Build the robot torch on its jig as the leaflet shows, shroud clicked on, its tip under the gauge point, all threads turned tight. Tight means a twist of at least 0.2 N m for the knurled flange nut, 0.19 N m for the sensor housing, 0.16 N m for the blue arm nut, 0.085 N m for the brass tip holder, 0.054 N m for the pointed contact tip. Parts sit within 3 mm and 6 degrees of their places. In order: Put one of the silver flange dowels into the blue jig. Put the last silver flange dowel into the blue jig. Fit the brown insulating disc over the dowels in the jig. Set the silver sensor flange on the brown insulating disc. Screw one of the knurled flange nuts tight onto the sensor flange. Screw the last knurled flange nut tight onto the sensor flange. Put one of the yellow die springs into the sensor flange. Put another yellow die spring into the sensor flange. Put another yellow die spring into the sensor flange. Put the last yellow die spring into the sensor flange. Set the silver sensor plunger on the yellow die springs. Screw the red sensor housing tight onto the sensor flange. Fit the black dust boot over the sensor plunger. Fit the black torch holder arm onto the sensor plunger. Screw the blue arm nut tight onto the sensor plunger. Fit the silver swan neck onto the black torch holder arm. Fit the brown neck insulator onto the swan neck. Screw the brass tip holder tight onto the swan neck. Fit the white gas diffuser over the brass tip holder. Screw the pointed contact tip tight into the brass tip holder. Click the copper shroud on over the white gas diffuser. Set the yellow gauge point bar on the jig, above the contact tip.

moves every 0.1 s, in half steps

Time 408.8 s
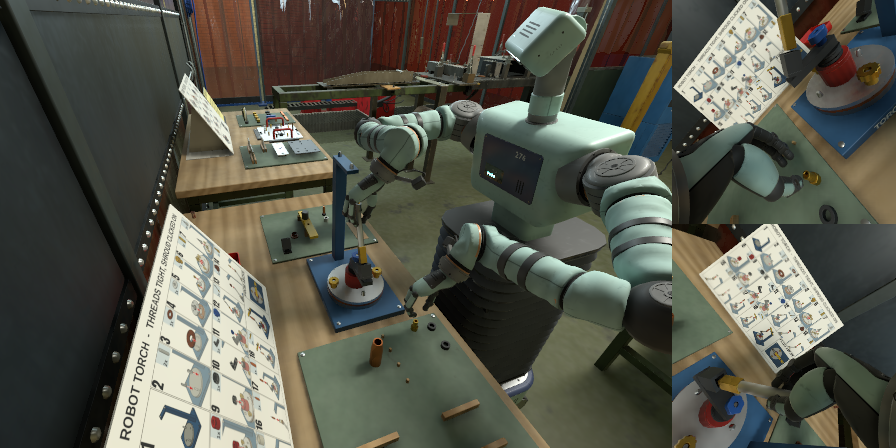C533 R516597406497599510406501466007t513528604i520548605m505547605e527568482 L551637374500600500594500534021t513477604i520444605m505443605e609576319

hold
R503496503
hold
hold
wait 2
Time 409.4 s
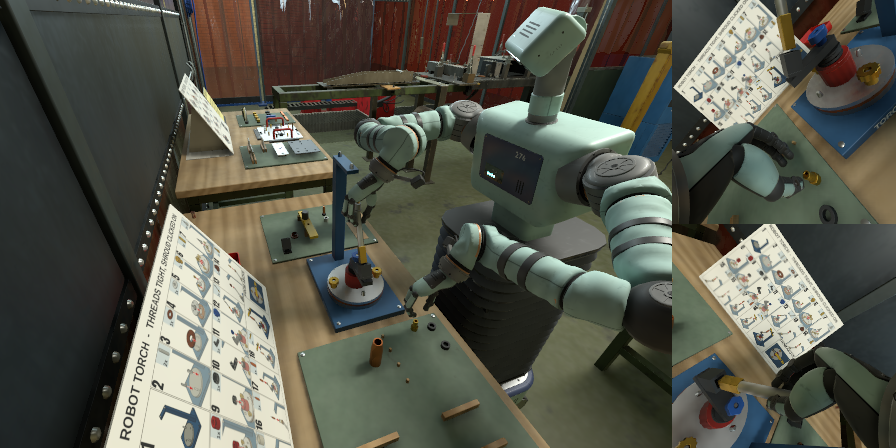C533 R515597406498600508406501466007t513528604i520548605m505547605e527569483 L551637374500600500594500534023t513478605i520443605m505443605e609576319

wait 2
R502498501498500499500
R502500501497500497500
R503502500497502497500
R504504498
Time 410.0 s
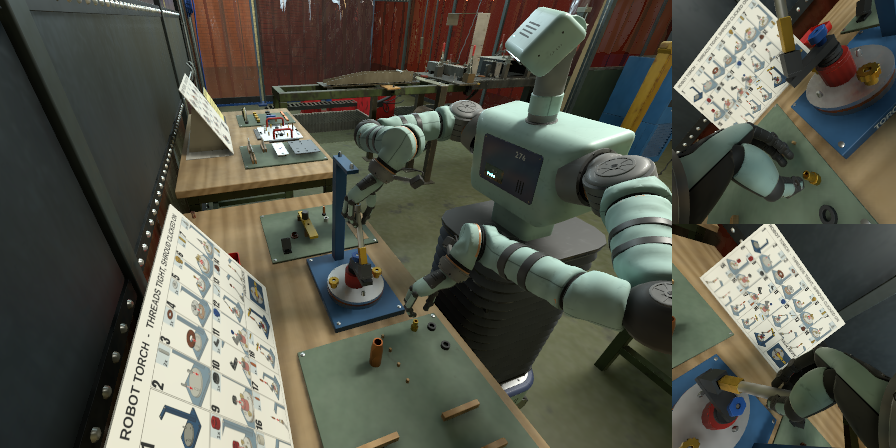C533 R515598405499600506406502466007t513528604i520548605m505547605e527570483 L551637374500600500594500534023t513478605i520443605m505443605e609576319

R505504497500500500500
R505504497
R503504497
R503504497502500501500
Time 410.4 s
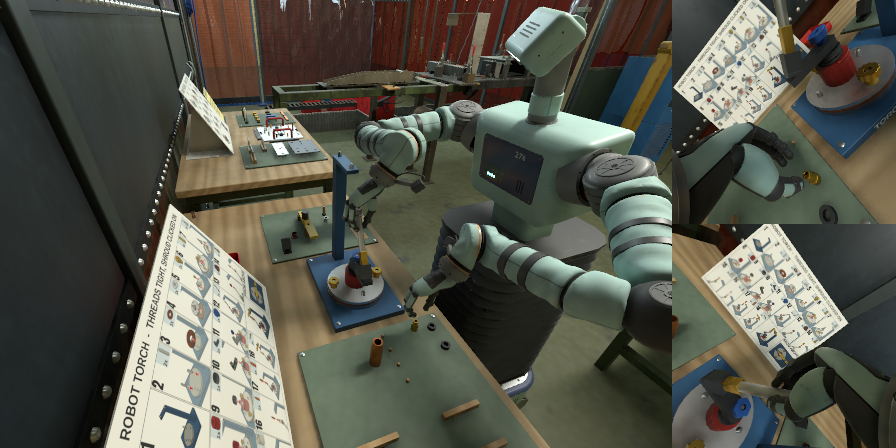C533 R516600404500600507406502466007t513528604i520548605m505547605e527571482 L551637374500600500594500534023t513478605i520443605m505443605e609576319

R505504497
R505504497
R504504495500500500500e505514491
R504504495
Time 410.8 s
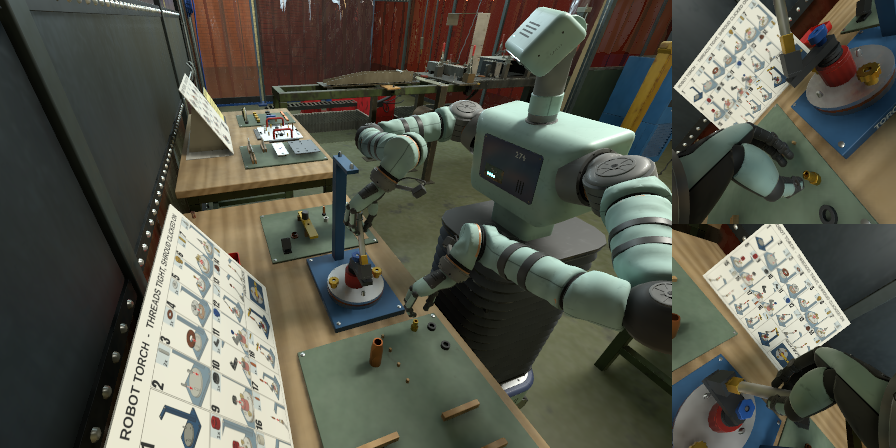C533 R516602403499600508406502466007t513528604i520548605m505547605e528572480 L551637374500600500594500534023t513478605i520443605m505443605e609576319

R503504497502500501500
R504506498
R505504497
R504504495502500501500
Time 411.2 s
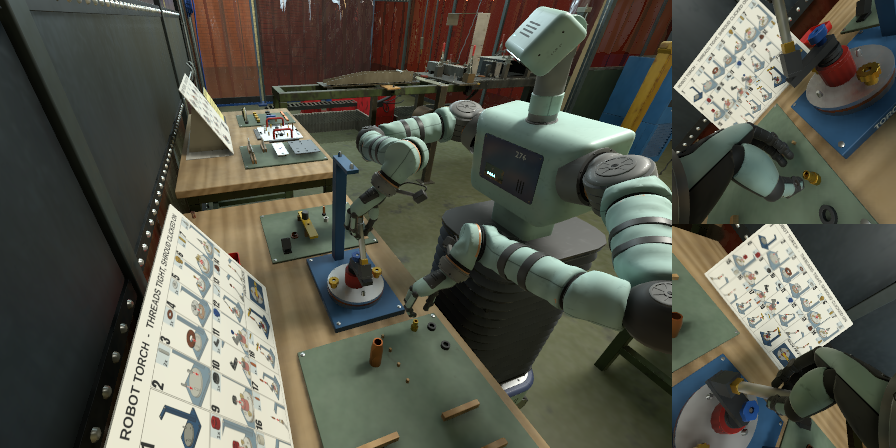C533 R517604401499600509406502466007t513528604i520548605m505547605e529573479 L551637374500600500594500534023t513478605i520443605m505443605e609576319

R504502498
hold
hold
hold
hold
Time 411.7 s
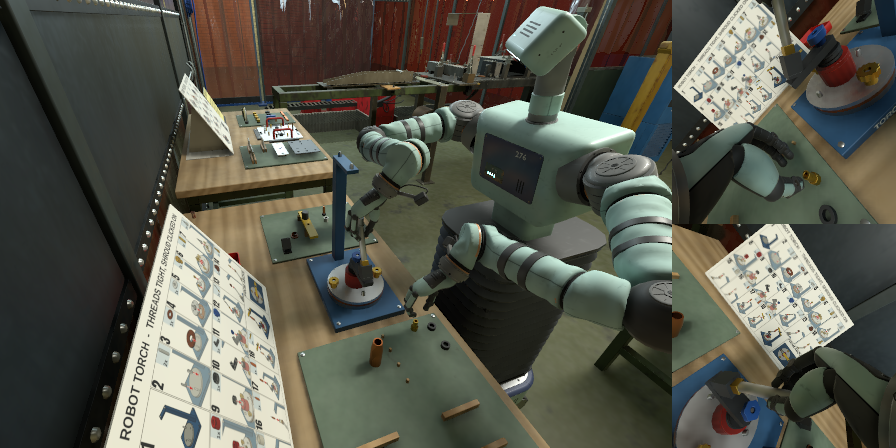C533 R517604401498600510406502466007t513528604i520548604m505547604e529573478 L551637374500600500594500534023t513478605i520443605m505443605e609576319

hold
R502498501t500511497i499496499m500494497 L502508501
Rt501500500i500499500m500499500 L499520502
R502496501t500499500i500501500m500501500 L499530502
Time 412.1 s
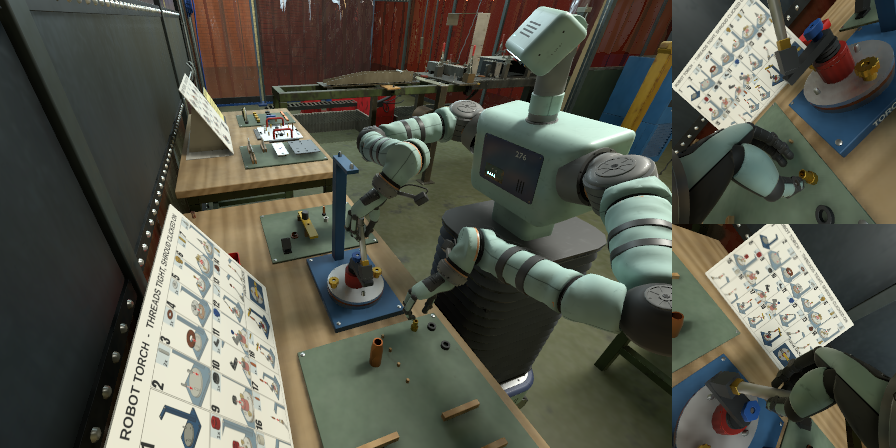C533 R517604401498600510406502466009t512526605i520548605m505547605e529573478 L551640374500600500594500534023t513478605i520443605m505443605e609578319

R502494501t500499500i500502500m500502500 L502538501
R502480501t500499500i500503500m500502500 L502534501
R503464503t500498500i500503500m500503500 L502524501
R502442504t500492499i500509500m500511499 L503510503
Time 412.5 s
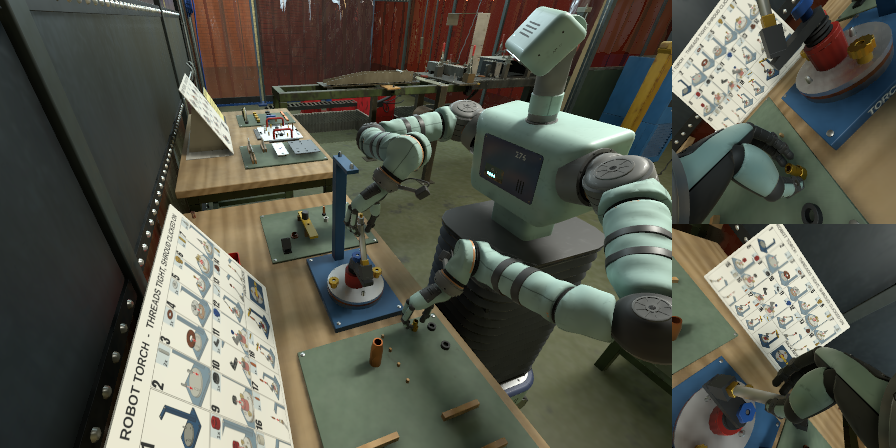C533 R517599401498600510406502466015t513524605i520552605m505551605e529571477 L551648374500600500594500534023t513478605i520443605m505443605e610583320

R503426505m500511500
R511420515t500495500i500507501
R523426529498500499500
R541454554i500502500e491458542
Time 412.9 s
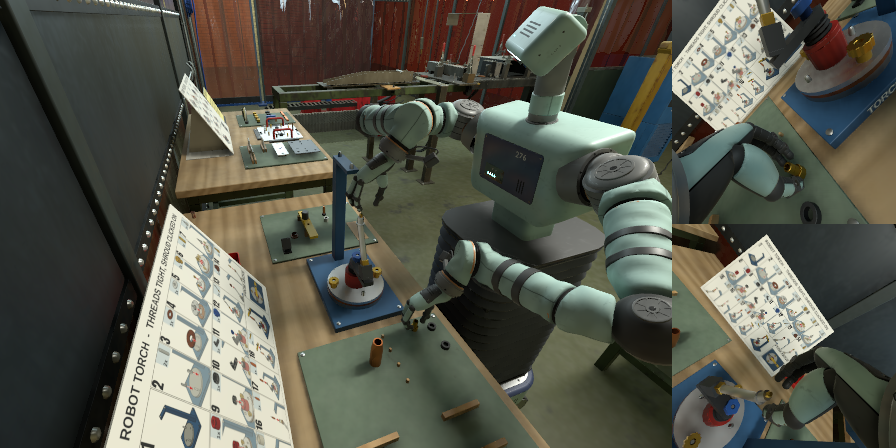C533 R521583405498600508406501466030t512517604i520560606m505561605e528558479 L551648374500600500594500534023t513478605i520443605m505443605e610583320

R556482577498500499500e489470564 L500496503
R559496589498500499500e493470572
R553498593e496472577
R535498599500500497500e501484587
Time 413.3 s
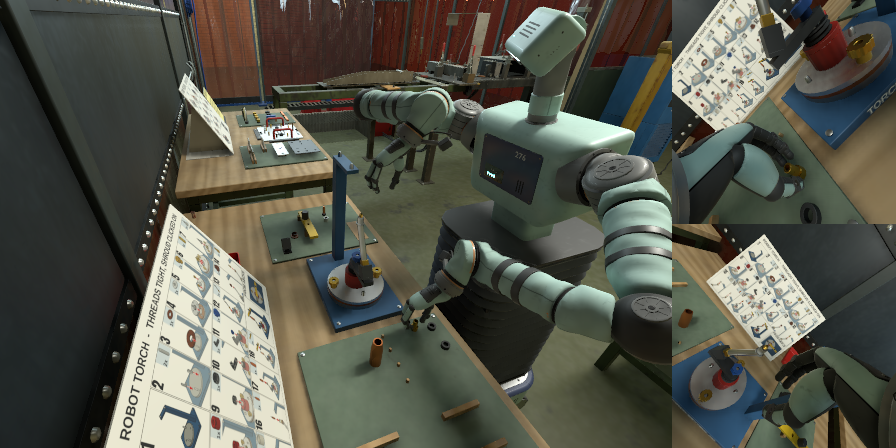C533 R532583424498600506406500466030t512518605i520561605m505561605e526551495 L551648374500600500594500534023t513478605i520443605m505443605e610583320

R516498604e504500602
R493500603500500497500e512518608
R476502602500500497500e520532617
R464504600e530544612
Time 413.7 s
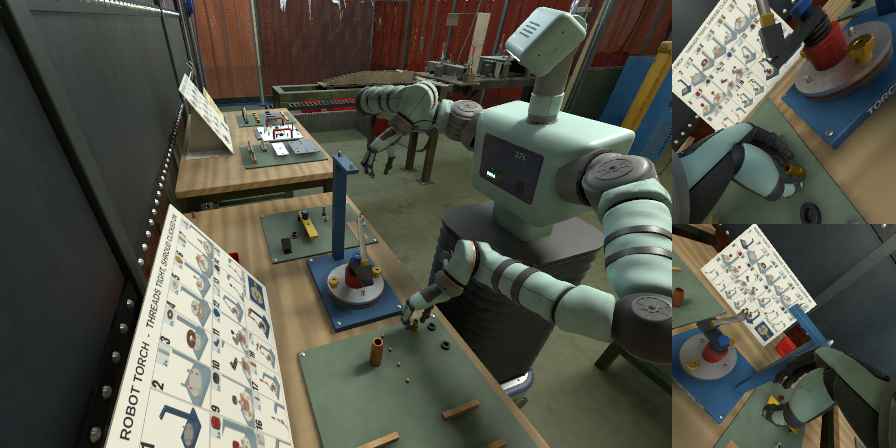C533 R529583447499600505406501466031t512518605i520561605m505561605e529553519 L551648374500600500594500534023t513478605i520443605m505443605e610583320

R457512594498500499500
R445530577
R436548559
R430560538500502500500
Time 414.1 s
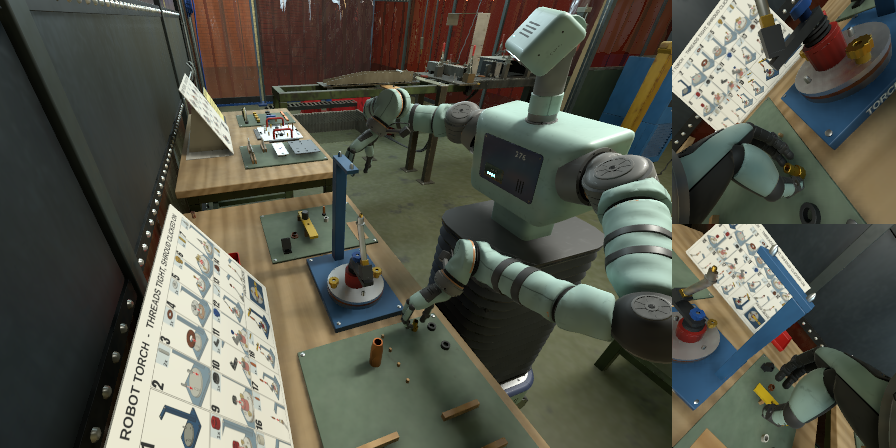C533 R516591462500600503406501465031t512518605i520561605m505561605e537567539 L551648374500600500594500534023t513478605i520443605m505443605e610583320

R428568521
R429572511499500502500e515586497
R428572509
R430572507499500502500
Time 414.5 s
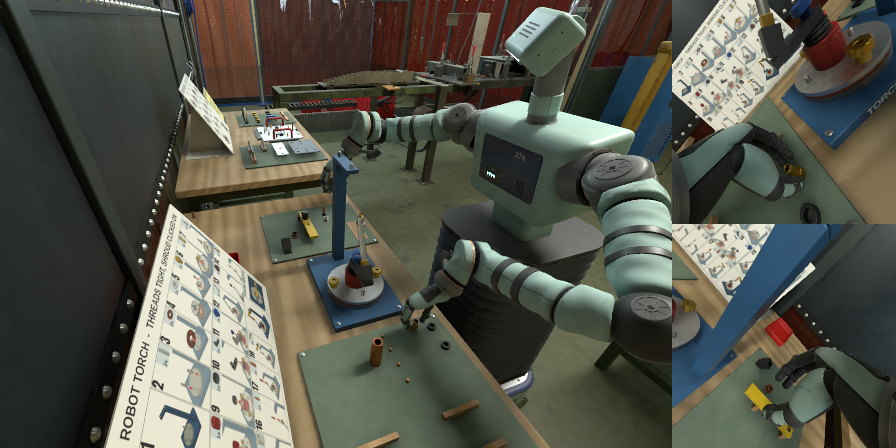C533 R502605464501600503406502466031t512518605i520561605m505561605e541584540 L551648374500600500594500534023t513478605i520443605m505443605e610583320

R431572508497500503500
R431574508497500503500
R430574507
R430574507499500502500
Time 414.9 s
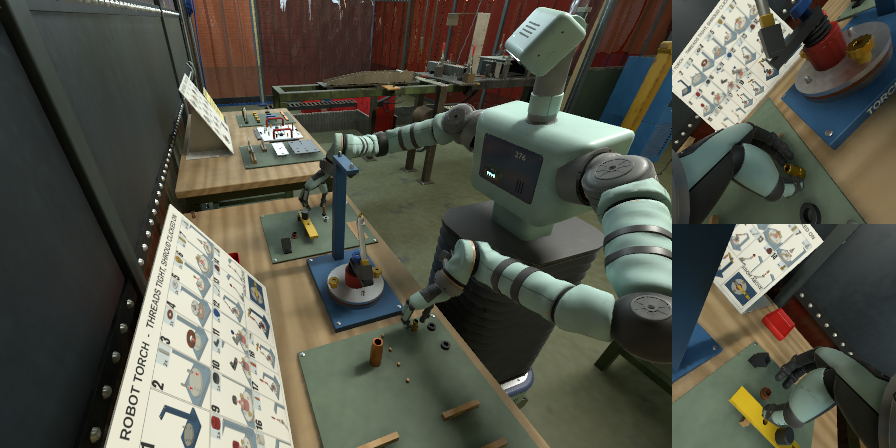C533 R483624466501600501406501465031t512518605i520561605m505561605e543595537 L551648374500600500594500534023t513478605i520443605m505443605e610583320

R431572505
R437564505497500503500
R447554505
R461540504
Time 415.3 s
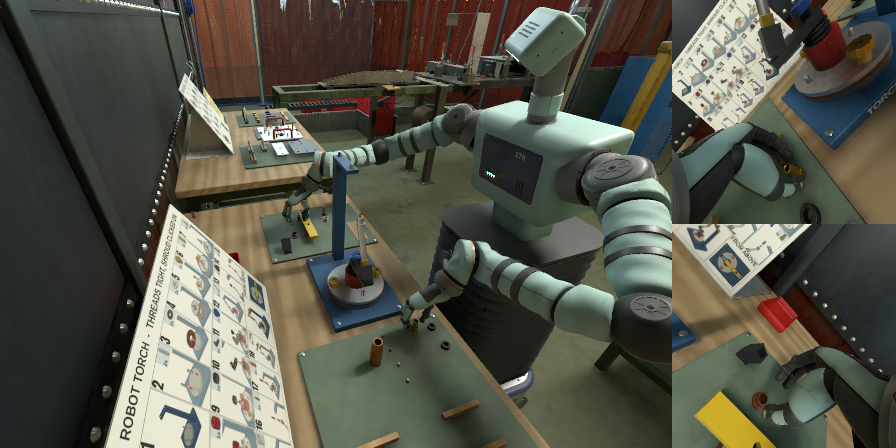C533 R471637468501600500406501465031t512518605i520561605m505561605e543600530 L551648374500600500594500534023t513478605i520443605m505443605e610583320

R476526501499500502500
R488512498
hold
hold
hold
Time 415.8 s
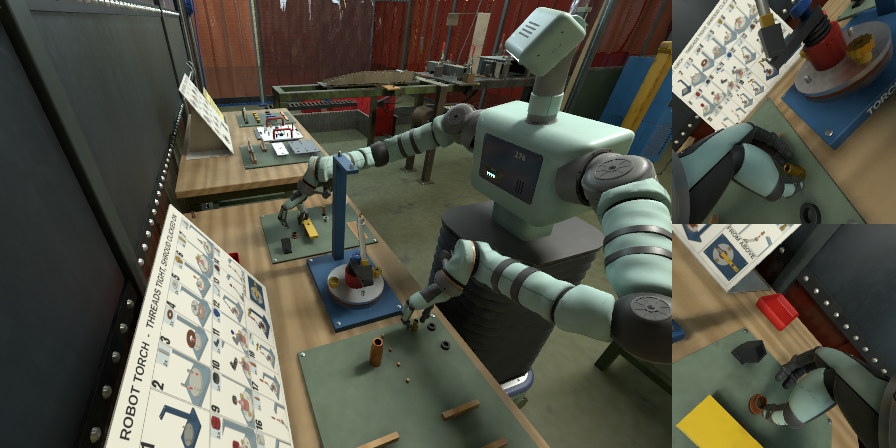C533 R467641468500600500406500465031t512518605i520561605m505561605e542601528 L551648374500600500594500534023t513478605i520443605m505443605e610583320

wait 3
R501496498 L501498498
R503496497
hold
hold
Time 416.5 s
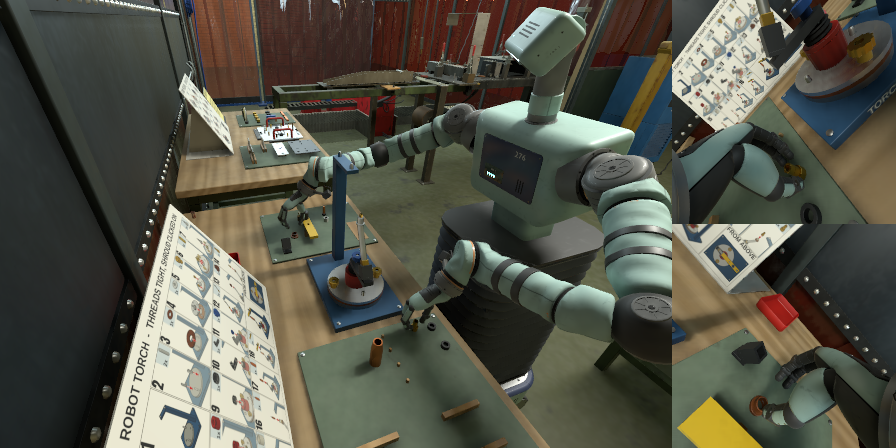C533 R467641467500600500406500465031t512518605i520561605m505561605e542602528 L551648374500600500594500534023t513478605i520443605m505443605e610583320

hold
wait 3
R500506503
R501518506
R501528506499502502500
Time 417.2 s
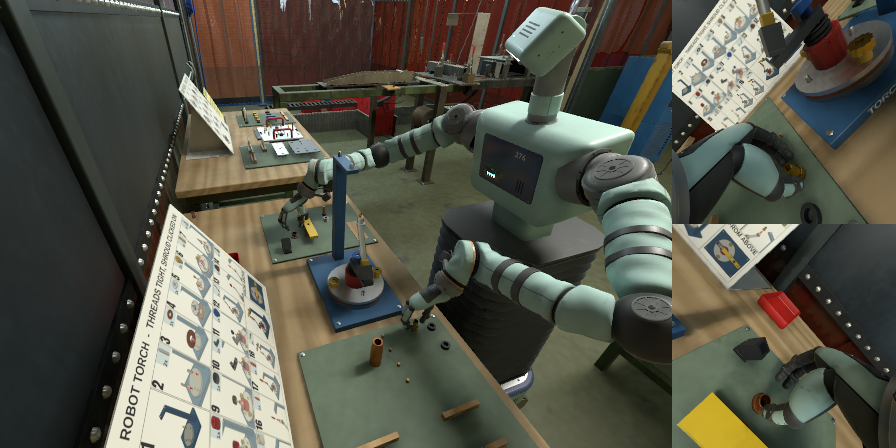C533 R467644468500600500406500466031t512518605i520561605m505561605e543602528 L551648374500600500594500534023t513478605i520443605m505443605e610583320

R500534503
R502530501
R502522501
R502510501
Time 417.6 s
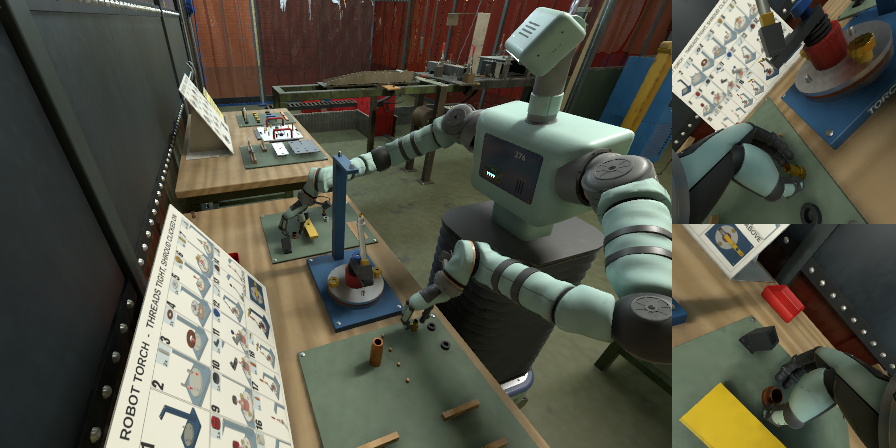C533 R467650468500600499406500466031t512518605i520561605m505561605e544605527 L551648374500600500594500534023t513478605i520443605m505443605e610583320

hold
hold
R503496500
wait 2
Rt500506500i500496500m501496500
hold
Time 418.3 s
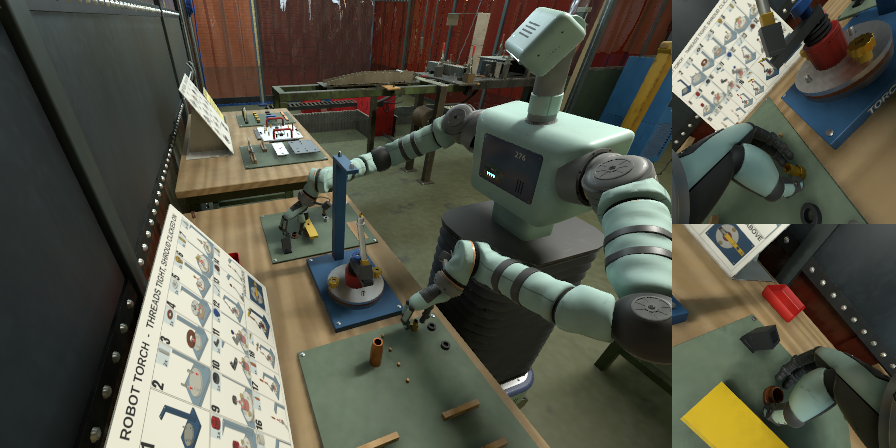C533 R467651468500600499406500466026t512520605i520559605m505559605e544605527 L551648374500600500594500534023t513478605i520443605m505443605e610583320

Rt500506500i500496500m500496500
Rt500505500i500496500m500495500
Rt500504500i500496500
Rt500505500i500496500m500495500
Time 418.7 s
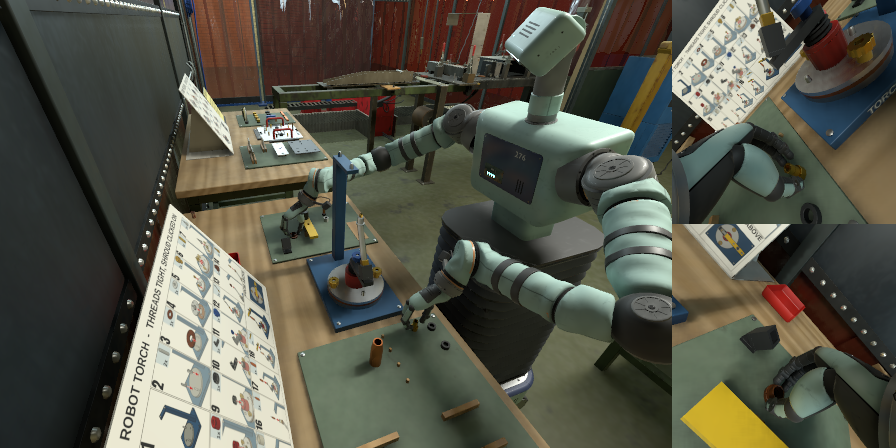C533 R467650468500600499406500466016t513525605i520554605m506554605e544605527 L551648374500600500594500534023t513478605i520443605m505443605e610583320

Rt500505500i500496500m500495500
Rt500500499i500496500m500501500
Rt500500499i500497500m500501499
Rt501510497i499498499m500495498
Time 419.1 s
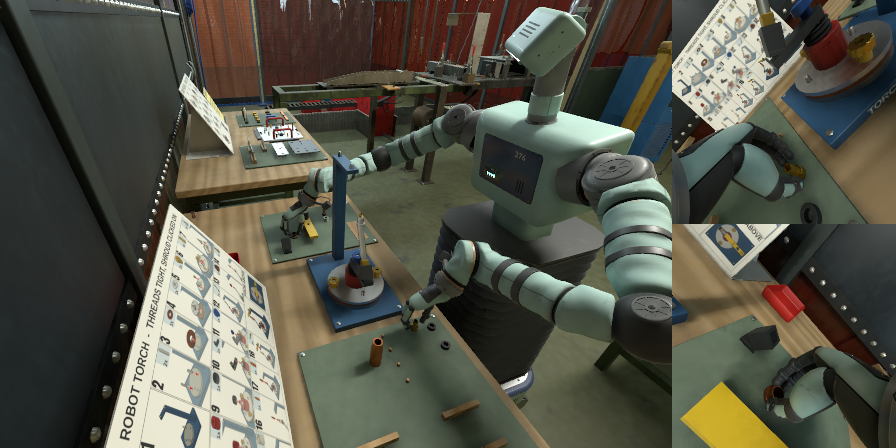C533 R467650468500600499406500466015t513525605i521551605m506554605e544605527 L551648374500600500594500534023t513478605i520443605m505443605e610583320

Rt502519494i498495498m499491497
Rt501515496i499496498m499493498
Rt501515496i499494498m499491497
R502494501t501516495i499493498m500489496
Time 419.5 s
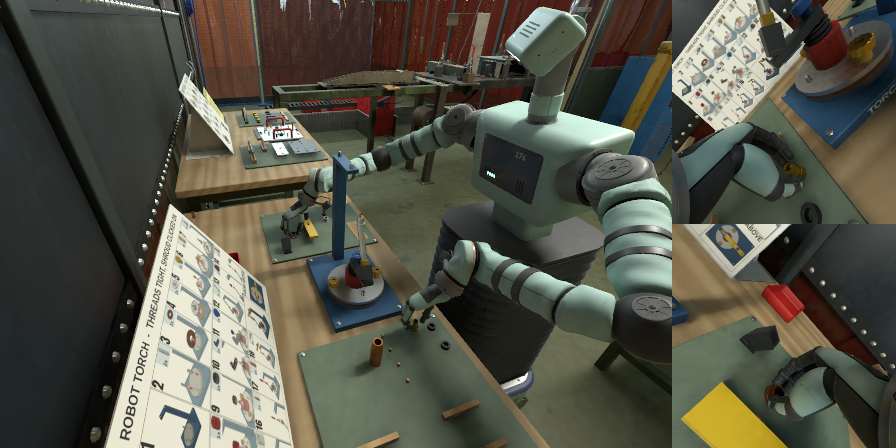C533 R467650468500600499406500466012t513528604i520552605m505554606e544605527 L551648374500600500594500534023t513478605i520443605m505443605e610583320

R502490501
R502484501t501516494i499492497
R506470499t501517494
R513454497m500490495
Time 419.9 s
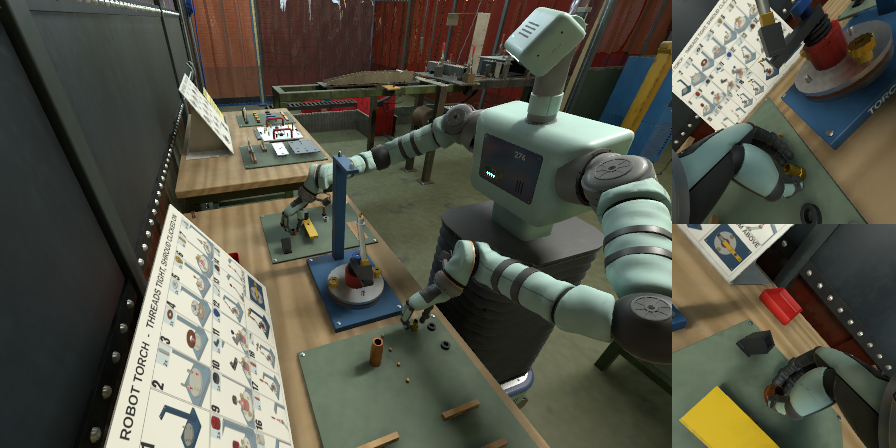C533 R467646468500600499406500466011t513529604i521551605m505553606e544604527 L551648374500600500594500534023t513478605i520443605m505443605e610583320

R529440496t502518493
R548428495t502519492i498492497m499489495
R562422494501498498500t502521491i498491497m499488495
R568420493
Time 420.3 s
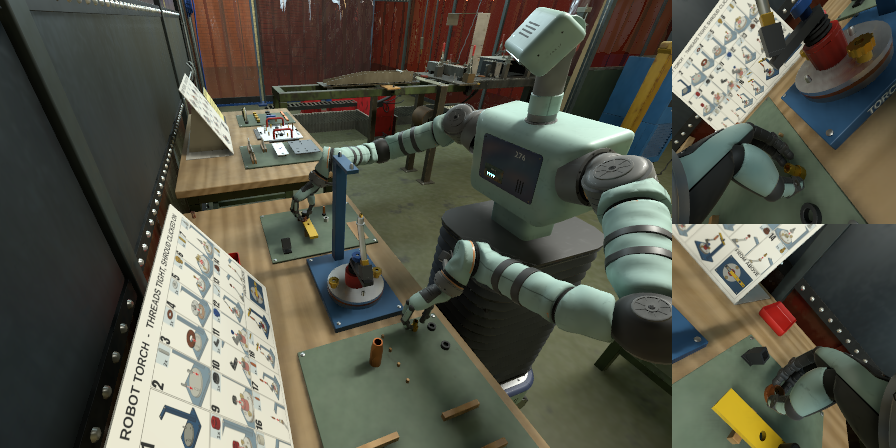C533 R476632467499600500406499466010t513529604i520551605m505553605e544600534 L551648374500600500594500534023t513478605i520443605m505443605e610583320

R569420492501498498500t502520492
R567420490
R567418490
R569416492501498498500
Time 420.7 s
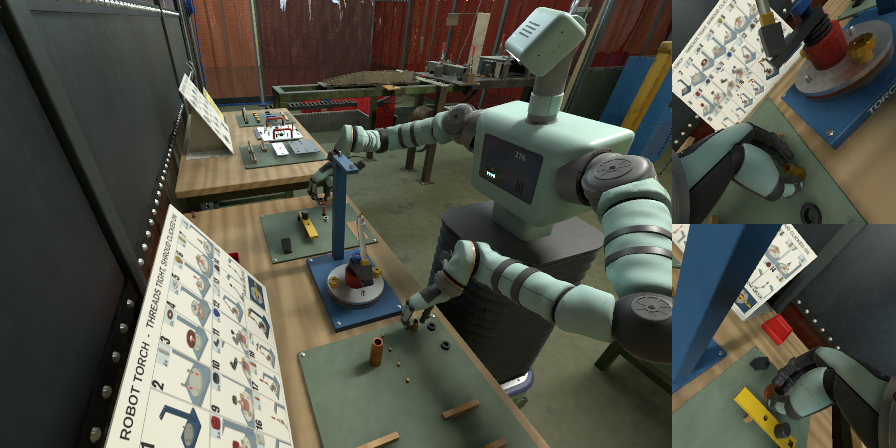C533 R493613465499600500406499465010t513529604i521551605m505553605e544592539 L551648374500600500594500534023t513478605i520443605m505443605e610583320

R569416492
R569418492500498497500
R569418492
R569416492500498497500
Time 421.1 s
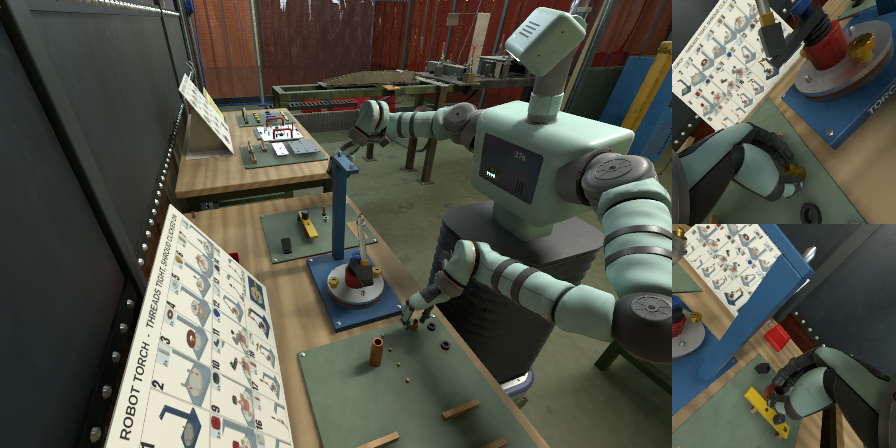C533 R508595464499600500407499464010t513529604i521552605m505553605e541579542 L551648374500600500594500534023t513478605i520443605m505443605e610583320

R569418489501498498500
R569420482501498498500e481426485
R568428468e475430467
R564442447500498497500e467432442
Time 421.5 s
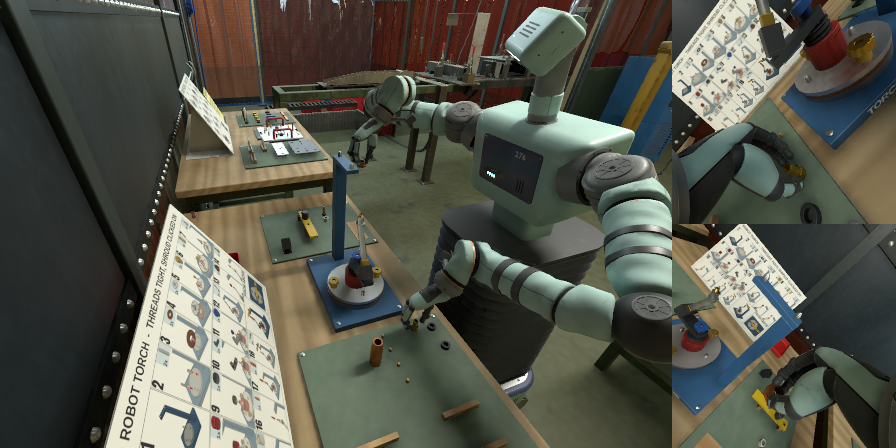C533 R522580458499600501407499463010t513529604i521552605m505553605e537562539 L551648374500600500594500534023t513478605i520443605m505443605e610583320

R558458426501496498500e461438419
R549476411e459454402
R540490404e464470393
R530496403498498499500t500519492m499488494e473482390
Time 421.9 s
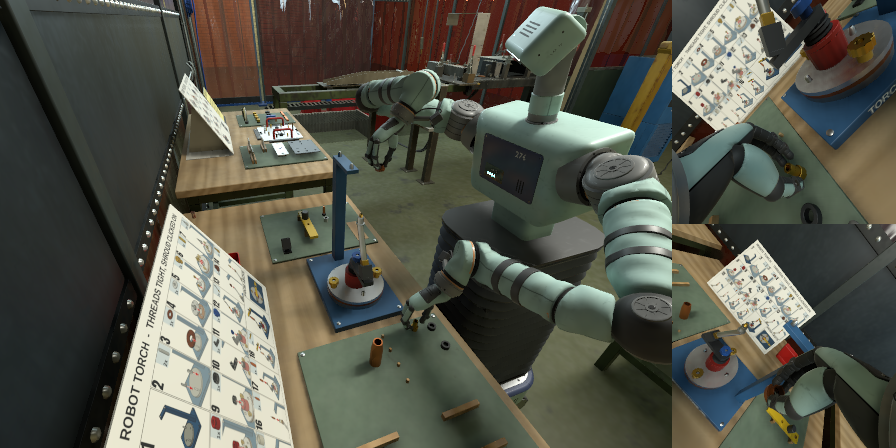C533 R532576438499600502408500461010t513529604i521551605m505553605e529550518 L551648374500600500594500534023t513478605i520443605m505443605e610583320

R515502403498496499500e481500394
R492510403500496500500e486520401
R470514408e490540414
R452518417497498500500e496558427
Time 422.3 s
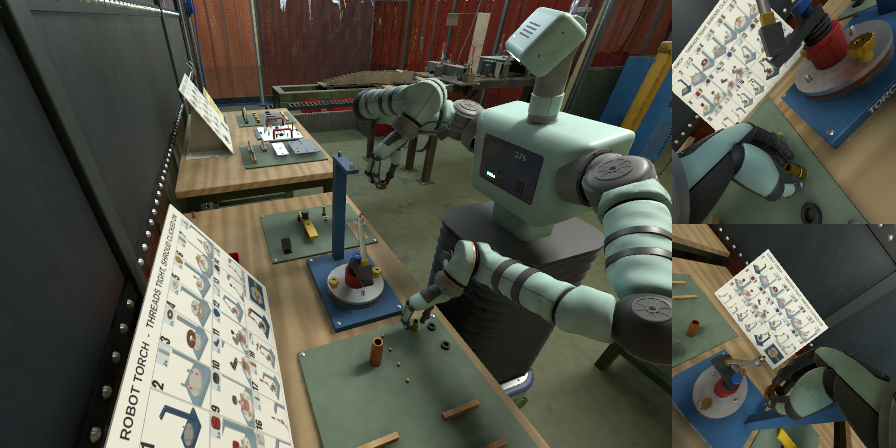C533 R530578419500600503409501460010t513529604i520551605m504552605e526552496 L551648374500600500594500534023t513478605i520443605m505443605e610583320

R445522429497498500500e500564440
R444522442e503558448
R457522457497498503500
R475524477
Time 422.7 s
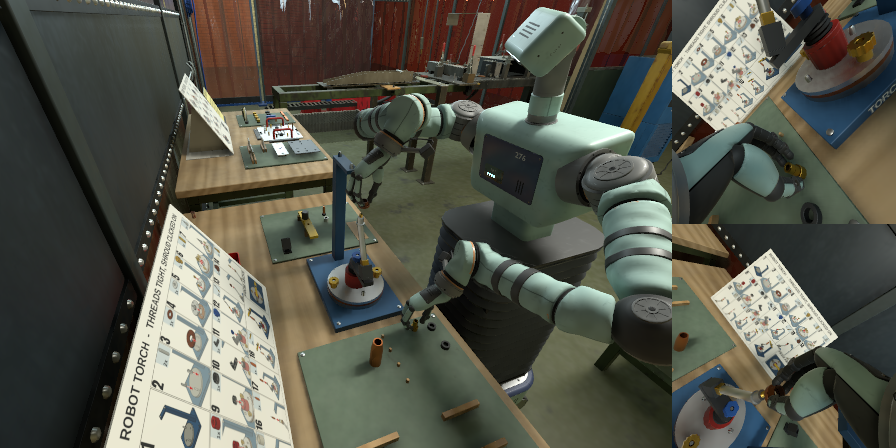C533 R518584405500600503409501458010t513529604i520551605m504552605e526562484 L551648374500600500594500534023t513478605i520443605m505443605e610583320

R489518494
R497508500
R500500503
hold
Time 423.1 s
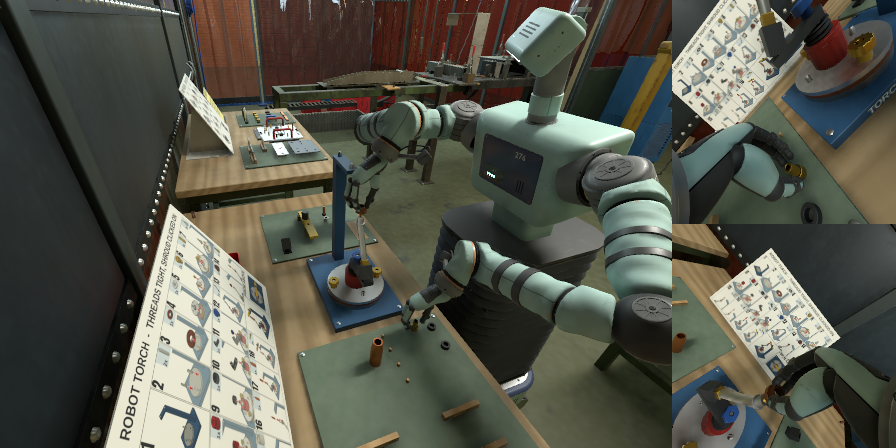C533 R517586404499600502409500458010t513529604i520551605m504552605e527565483 L551648374500600500594500534023t513478605i520443605m505443605e610583320

hold
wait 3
R501496506
hold
R502498504
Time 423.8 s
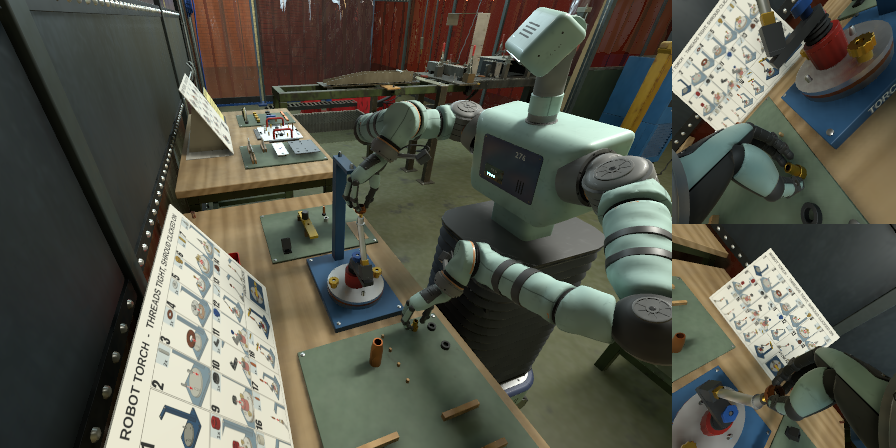C533 R517586404499600502409500458010t513529604i520551605m504552605e527565484 L551648374500600500594500534023t513478605i520443605m505443605e610583320

hold
hold
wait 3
R503498503500500503500
R507502501502500510500
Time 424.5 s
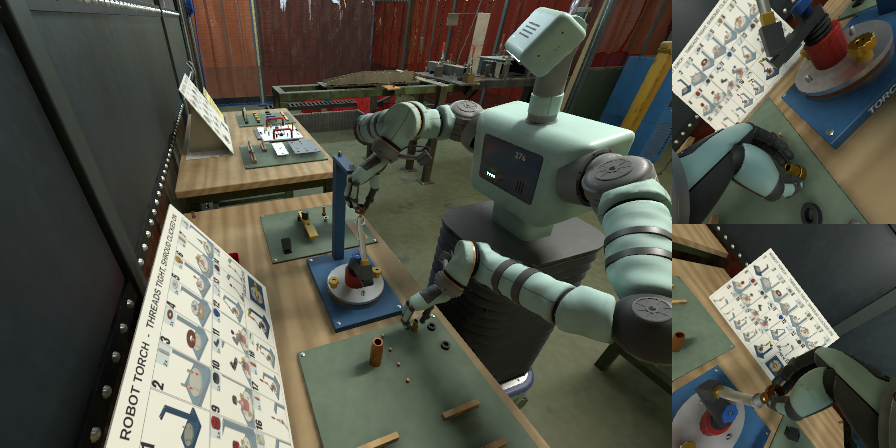C533 R517586404497600502409499458010t513529604i520551605m504552605e527565484 L551648374500600500594500534023t513478605i520443605m505443605e610583320

R510504500504500517500
R510506500505498519500
R510506500505498519500
R510506500503500518500
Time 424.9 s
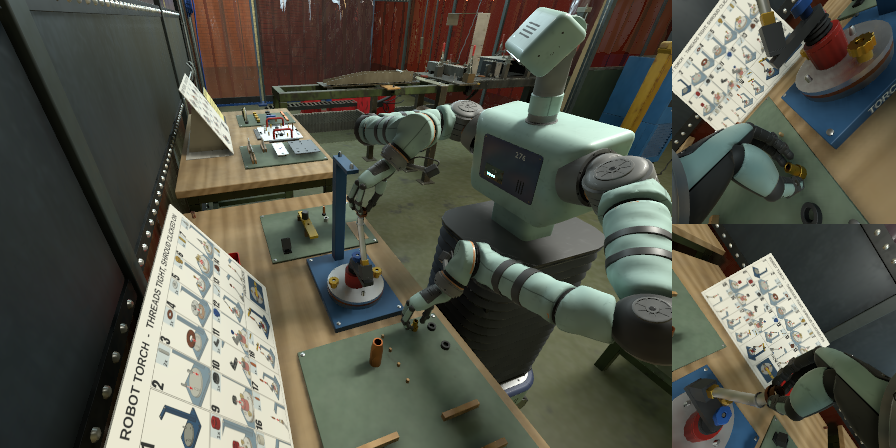C533 R518588404483598506411487457010t513529604i520551605m504552605e527565482 L551648374500600500594500534023t513478605i520443605m505443605e610583320

R507506501503500513500
hold
R500502503
R497502503t500519493i498490496m501488494
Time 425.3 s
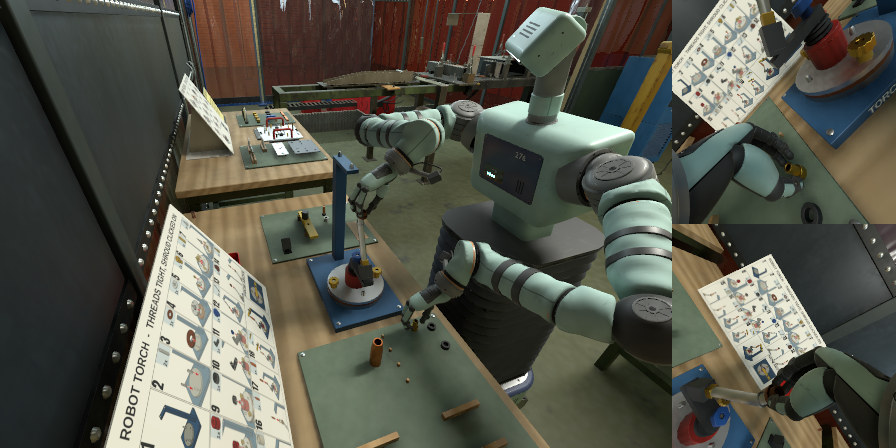C533 R518590404479598507411484457010t513529604i520551605m504552605e527565481 L551648374500600500594500534023t513478605i520443605m505443605e610583320

R497502503
hold
R500500503
R497500503499500494500t502521492i498492497m498489495
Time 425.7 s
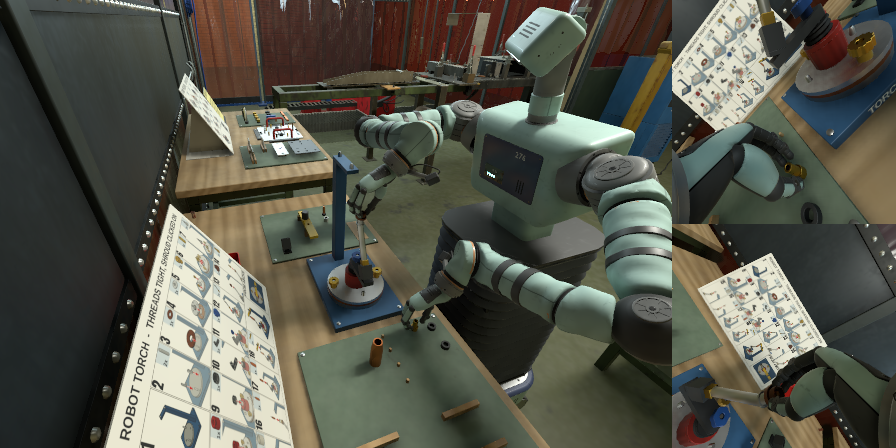C533 R517591404480598507411485457011t510527605i520549604m507552605e527566482 L551648374500600500594500534023t513478605i520443605m505443605e610583320

R496498505497502485500
R495498503495502478500
R495500503496500476500e501518506
R497500503496500479500t504521492i498493498m500488494
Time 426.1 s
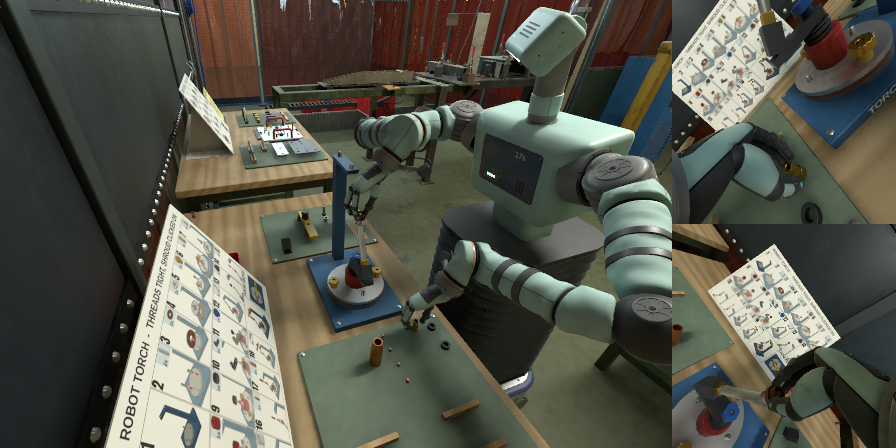C533 R517591404496600504409499458011t510528604i520549604m505552605e527568483 L551648374500600500594500534023t513478605i520443605m505443605e610583320

R500502503497500485500
R503506503
R503508503
R503508503
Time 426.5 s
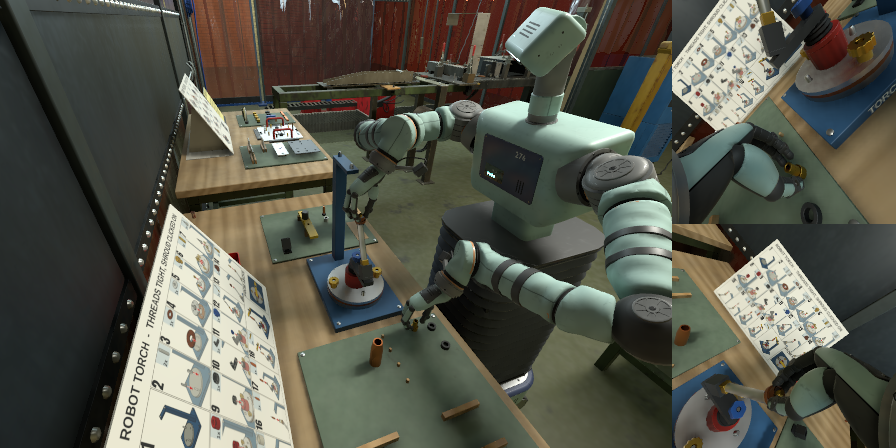C533 R517593404501600504409503458011t512527605i519550605m506552605e527570484 L551648374500600500594500534023t513478605i520443605m505443605e610583320

R503506503
hold
hold
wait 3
Rt502511497i499496499m499494498 Lt500494500i500504500m500505500
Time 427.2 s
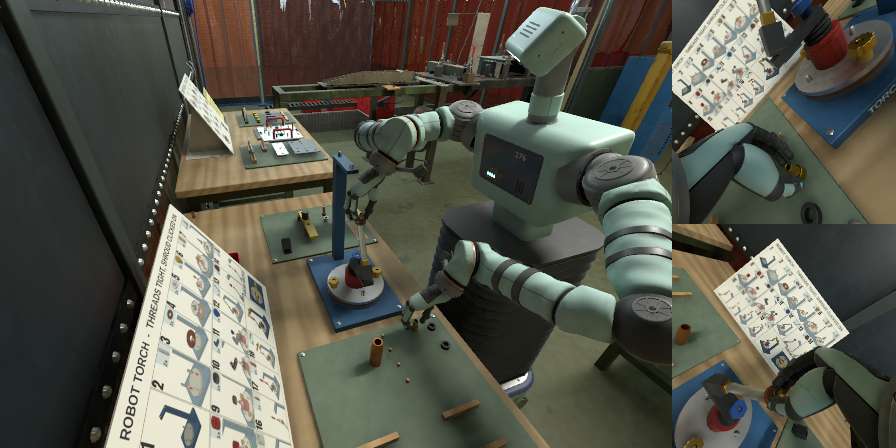C533 R517594404501600504409502458011t512527605i519550605m506552604e527571484 L551648374500600500594500534023t513478605i520443605m505443605e610583320

Rt500501500i500499500m500499500
Rt500499500i500501500m500501500 Li500504500m500505500
Rt500499500i500502500m501502500 Lt500495500i500504500m500506500
Rt500499499m500503500 Lt500495500i500504500m500505500
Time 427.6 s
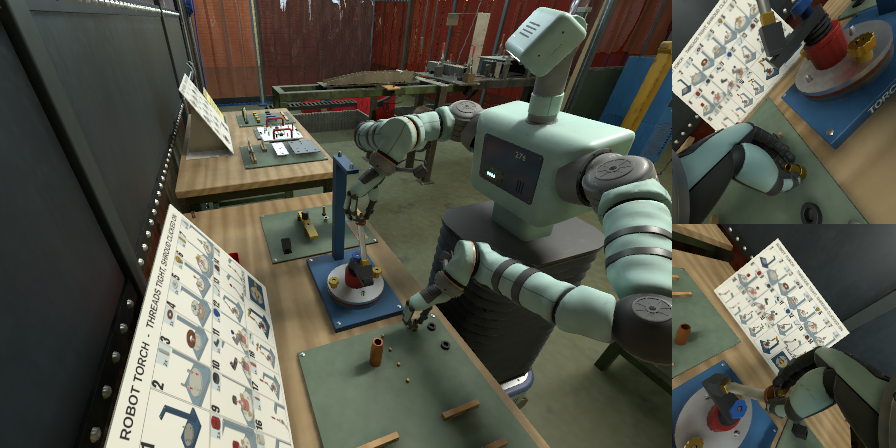C533 R517594404501600504409502458015t512525605i520552605m506553604e527571484 L551648374500600500594500534010t513472605i520448605m505450606e610583320

Rt500498500i500503500m500504501 Li500504500m500506500
Rt500492499i500508500m500509501 Lt499500500i500505500m500506500
Rt501493500i500510500m500510501 Li500505500m500501499
Rt501495500i500506500m500510501 Lt500495499i500501500m500502499
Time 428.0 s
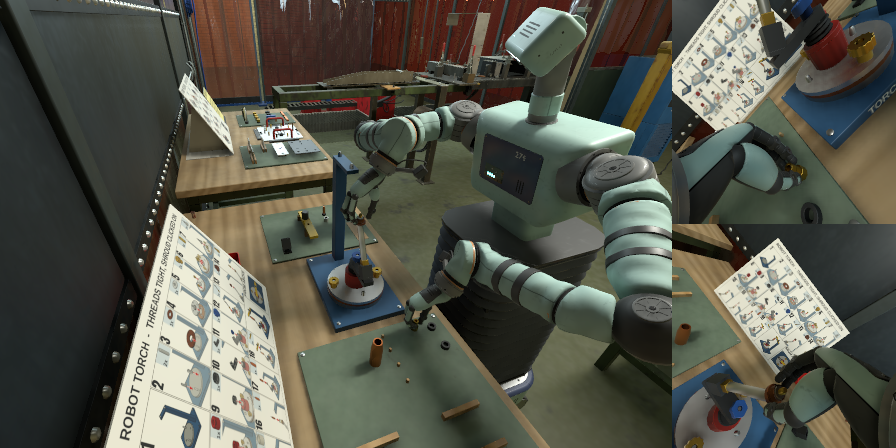C533 R517594404501600504409503458027t512519604i520559605m506560605e527571484 L551648374500600500594500534007t513472605i520452606m506453606e610583320

Rt501499500i500501500m500501500 Lt501488497i499501499m500503498
Rm500497500 Lt502484494i499502498m499506497
Lt501489496m499505498
L502496501i499507498m499505498
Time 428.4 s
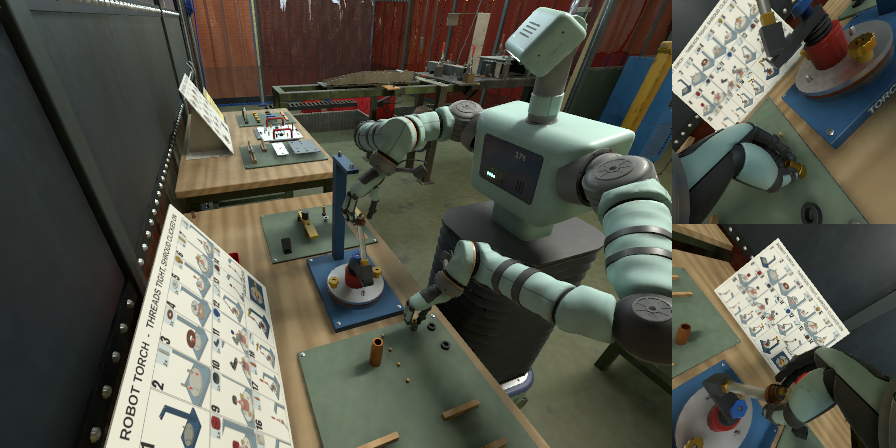C533 R517594404501600504409503458029t513518604i520560605m506561605e527571484 L551648374500600500594500534002t513467604i520449606m505455605e610583320

R503496503 L502492501i498509497m500503499
R503494503 L500488503
L500484503
L500472503
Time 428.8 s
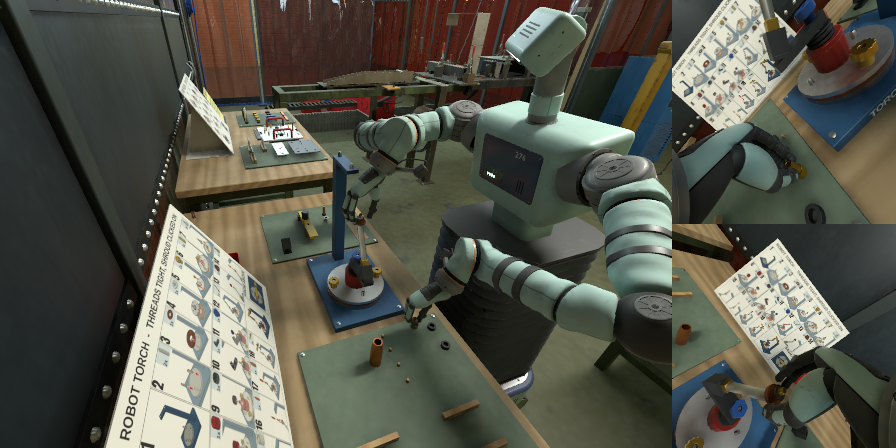C533 R517594404501600504409503458029t513518604i520560605m506560605e527570484 L551645374500600500594500534002t513468604i520450605m505456604e610582320

L499454504
R500488503 L491434511e483460499
R500472503 L482418519500502500500e473450504
R508458509 L477408525e468446507
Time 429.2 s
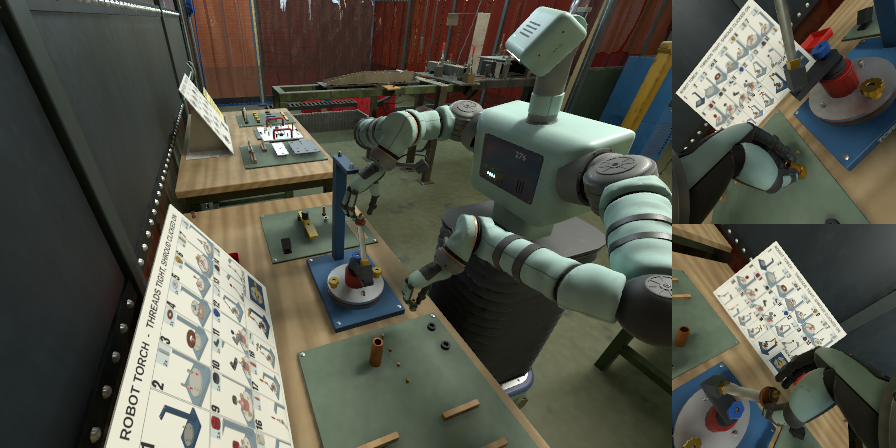C533 R517590404501600504409503458029t513518604i520560605m506560605e527568484 L548630376500600500594500533002t513468604i520450605m505456604e607574320

R521448522 L476404527500502500500m500501500e466442511
R537446540500502500500 L473404530e466446513
R554450560 L469404531500502500500e465448518
R560454575500502500500 L465406536500504500500e464446522
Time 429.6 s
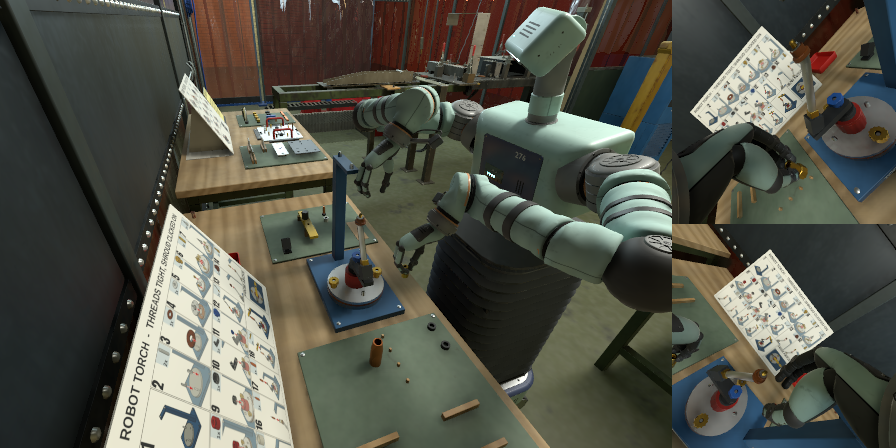C533 R526579414500600503409502459029t513518604i520560605m506560605e526557490 L541610383500600500595500532002t513468604i520450605m505456605e599561323

R557458583 L463410539500504500500
R541464588498502499500 L460412540
R521474597e512476593 L457414540502502501500
R499482602501504498500e514502599 L456418544502504501500
